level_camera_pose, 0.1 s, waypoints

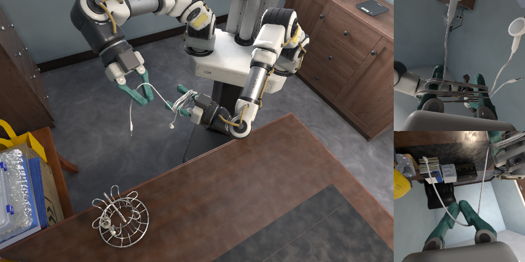R -88 399 357, 54 64 -55, 71 0 70, 0. L -26 505 460, -90 -9 43, -43 0 -90, 54. Camera 948, 5 82 57, 100 -6 0
R478600339554564445571500570000 L493626365410491543457500410054

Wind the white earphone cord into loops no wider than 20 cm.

R487596356550570449571500570000 L497626363410491542457500410054
